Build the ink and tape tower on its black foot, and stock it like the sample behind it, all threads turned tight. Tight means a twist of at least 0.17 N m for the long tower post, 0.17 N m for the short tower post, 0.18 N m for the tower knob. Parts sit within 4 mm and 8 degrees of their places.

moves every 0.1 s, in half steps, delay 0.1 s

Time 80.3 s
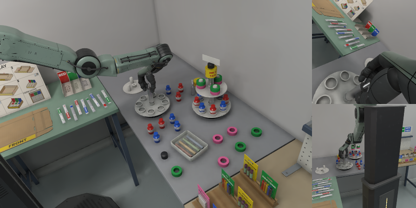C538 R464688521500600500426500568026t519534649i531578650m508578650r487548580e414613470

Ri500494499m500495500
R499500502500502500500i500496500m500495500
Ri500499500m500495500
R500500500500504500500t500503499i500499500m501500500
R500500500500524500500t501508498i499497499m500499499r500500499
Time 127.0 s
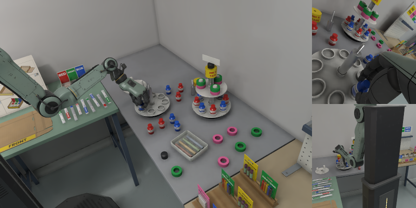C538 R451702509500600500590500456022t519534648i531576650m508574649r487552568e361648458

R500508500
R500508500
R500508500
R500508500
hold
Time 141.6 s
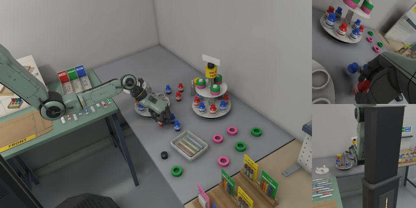C538 R476706483501600500594500465023t520534648i531577650m508575650r487549572e369647452

R491450513499472502500r500501497
R488458521500468500500
R483468527500468500500r500501497
R480480535500468500500
R478492538500466500500
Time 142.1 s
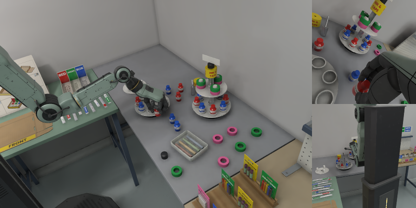C538 R473696488500600499600500490023t520534648i531577650m508575650r487551568e366648450

R476498540502466501500
R475504539502468501500
R476510540500468500500
R476516540500466500500
R477520535502466501500
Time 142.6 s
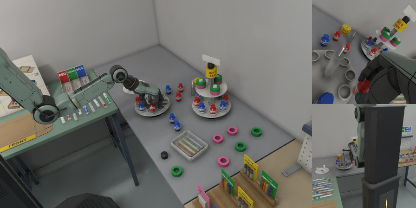C538 R467697499500600499597500522023t520534648i531577650m508575650r487551568e362649449

R484518526503476500500
R493508510503490500500
R499502502
hold
hold
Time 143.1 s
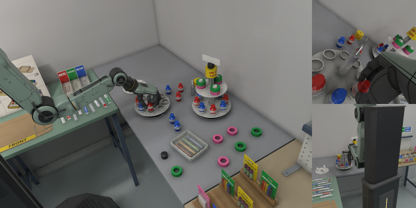C538 R464700503500600500593500536023t520534648i531577650m508575650r487551568e361649449

R500500500
R498504499
R498510499
R500510497
R500508500
R500508500
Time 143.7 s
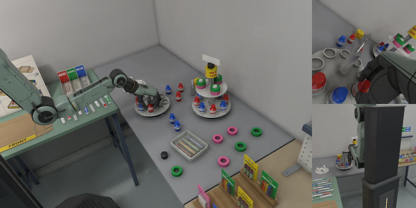C538 R464702503500600500593500536023t520534648i531577650m508575650r487551568e361649448

R500510500t500518495r499501500
R500510500
R500508500
R500508500
R500508500
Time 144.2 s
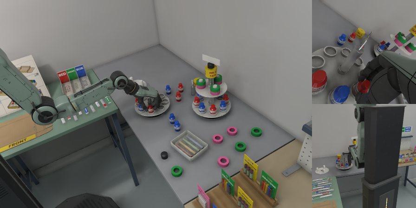C538 R464705503500600500593500536023t519534648i531577650m508575650r486552568e361649448

hold
hold
Rt500514496i499493498m500493497
Rt500505499i500498499m500497499
Rt500499500i500501500m500501500
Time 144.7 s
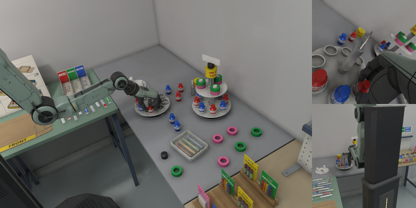C538 R464706503500600500593500536024t519533648i531577650m508575650r486552568e361649448

hold
Ri500501500m500501500
Rt500499500i500501500m500501500
R500498500t500497500i500503500m500503500
R500492500t500493500i500507500m500509500r500499503
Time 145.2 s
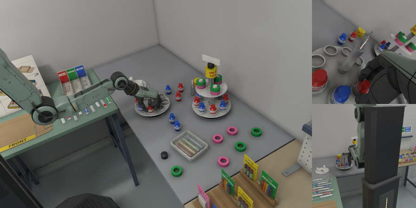C538 R464706503500600500593500536028t519531648i531579650m508577650r486552568e361649448

R501466498t500493500i500508500m500510500r500499506
R506440495t500496500r500499506
R533442472r501499506
R561464445r501499505
R579490431499500502500r500498505
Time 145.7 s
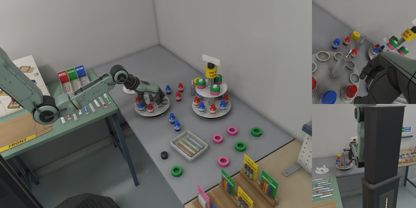C538 R468695499501600500593499536045t519524648i531587650m508588650r486550576e363649449

R584510427r500499503
R583522429
R577526430
R568528440
R555528451
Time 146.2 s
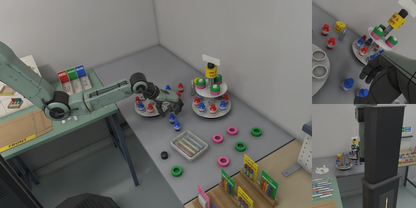C538 R490699480499600500593501536045t519524648i531587650m508588650r487549579e379644447

R530518472
R509506491
hold
hold
R499500502
